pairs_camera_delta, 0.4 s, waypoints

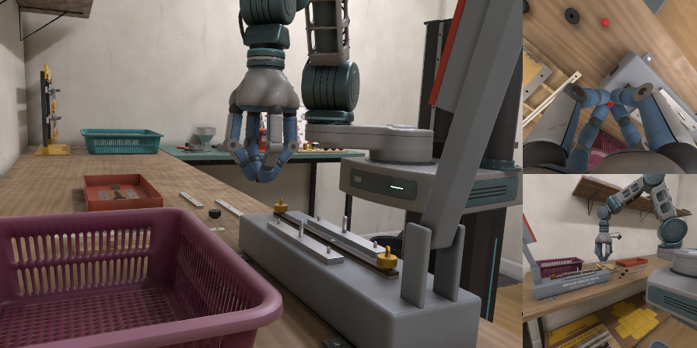R -1 -5 697, -4 99 11, 36 12 -93, 9, tips 0 -13 157, 14 0 157, 0 15 158, -14 0 157. Camera 230, 3 -99 -15

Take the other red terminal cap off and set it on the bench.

position x=-57 y=-4 z=+106 rotation rx=-0.1 ry=+23.9 rz=+3.6 grip=-9 thumb thumb_x=+0 thumb_y=+15 thumb_z=-8 index index_x=-17 index_y=+2 index_z=-10 middle middle_x=+0 middle_y=-23 middle_z=-14 ring ring_x=+18 ring_y=+2 ring_z=-11
